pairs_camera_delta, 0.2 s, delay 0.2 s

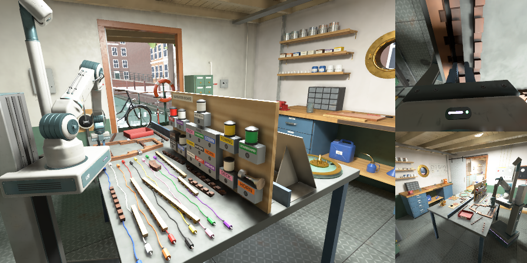R -654 125 1390, 2 97 25, 86 -15 50, 15. Base. Camera 1348, -2 -97 -25

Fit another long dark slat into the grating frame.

position x=+0 y=+5 z=+2 rotation rx=-0.4 ry=+0.0 rz=-0.2 grip=-15 | base forward=+0 left=+0 turn_left=+0.0
